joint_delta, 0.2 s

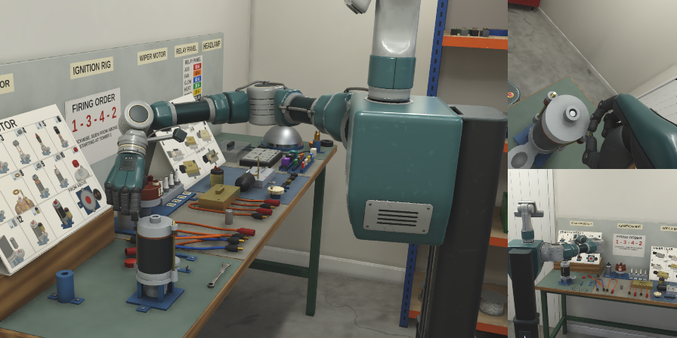R joints 85 50 -90 84 121 -70 -68, 548 -151 178, 0 -1 -100, -10 100 -1, 0, tips 17 34 107, 21 55 108, 6 44 68, -9 40 61, -21 40 55. Torso joints 780. Base. Camera 158 1017 656, 11 -95 -28, -99 -13 4

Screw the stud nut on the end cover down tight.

R514567472616389661793499t502511495i500489493m500500497r499501497l500500499 B500500500
